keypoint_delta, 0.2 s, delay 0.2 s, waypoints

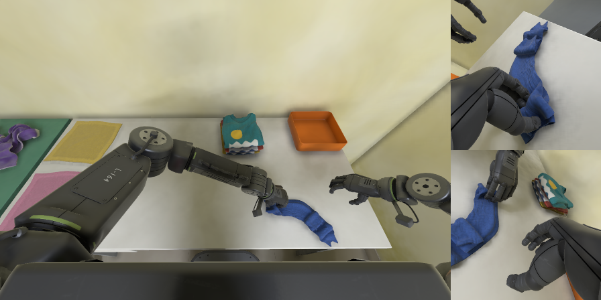R 385 540 199, 0 100 0, -77 0 64, 49, tips 13 9 104, 18 70 105, 4 70 105, -11 70 102, -23 72 92. L 180 627 196, 0 100 -1, -100 0 0, 22, tips 13 -20 105, 18 -55 105, 4 -55 105, -11 -53 102, -24 -52 91. Base. Head 0 54. Camera 1423, 0 81 58, 100 0 0

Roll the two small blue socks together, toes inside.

R500500501503500496496500501t500500500i500500500m500500500r500500500l500500500 L505502500514499500484499500t500492500i500509500m500508500r500509500l500507500 B500500500
